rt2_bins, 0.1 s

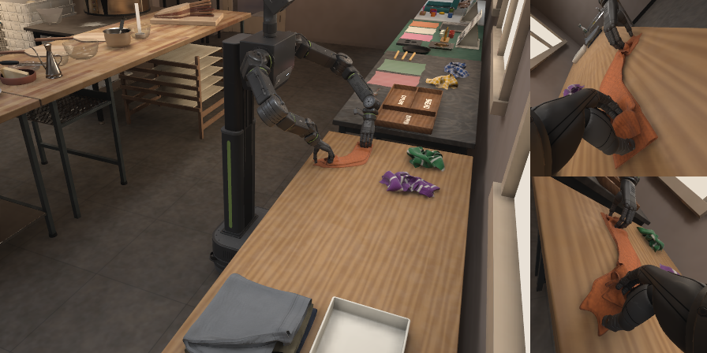R 382 -127 839, 0 0 -100, 80 60 0, 47, tips 13 11 105, 17 71 105, 4 69 105, -10 68 102, -23 70 92. L 512 135 838, 5 -2 -100, -8 100 -3, 45, tips 13 -11 105, 18 -68 106, 3 -68 106, -11 -68 102, -23 -70 92. Base. Camera 907 -1984 1836, -35 80 -49, 91 41 1

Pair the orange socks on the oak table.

0 127 127 127 128 128 128 114 128 128 128 128 127 128 128 128 127 128 128 128 128 128 128 128 129 127 128 128 128 113 128 128 128 128 128 128 128 128 128 128 128 128 128 128 128 128 128 128
